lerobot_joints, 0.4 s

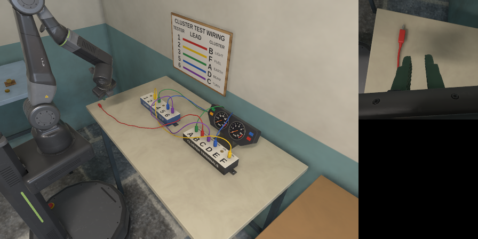R joints 10 20 117 50 47 40, 371 31 89, 22 53 -82, 97 0 26, 19. Torso joints 419. Base. Camera -137 -973 761, 57 54 -62, 68 -74 -2
{"j1.pos": 9.8, "j2.pos": 19.6, "j3.pos": 116.8, "j4.pos": 49.8, "j5.pos": 47.4, "j6.pos": 39.6, "grip.pos": 18, "t1.pos": 419.2, "forward.pos": 0.0, "left.pos": 0.0, "turn_left.pos": 0.0}

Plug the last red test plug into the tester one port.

{"j1.pos": 6.9, "j2.pos": 26.3, "j3.pos": 118.3, "j4.pos": 54.4, "j5.pos": 47.4, "j6.pos": 51.8, "grip.pos": 18, "t1.pos": 419.2, "forward.pos": -0.1, "left.pos": -0.1, "turn_left.pos": 0.0}
